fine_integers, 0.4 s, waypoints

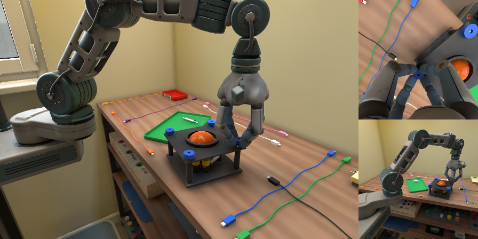R 465 -477 101, -1 0 -100, 18 98 0, 18, tips 0 -18 157, 19 0 156, 0 19 157, -18 0 157. Base. Camera 95 -787 345, 50 78 -38, 83 -55 -3
46453,-47701,10093,-2827,-31228,17,1780,0,-1755,15724,1854,0,15636,0,1925,15707,-1841,0,15715,0,0,0

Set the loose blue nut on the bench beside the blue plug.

46470,-47727,10377,5161,-30975,-72,291,0,-622,15164,306,0,14801,0,117,14749,36,0,14738,-2,-1,1
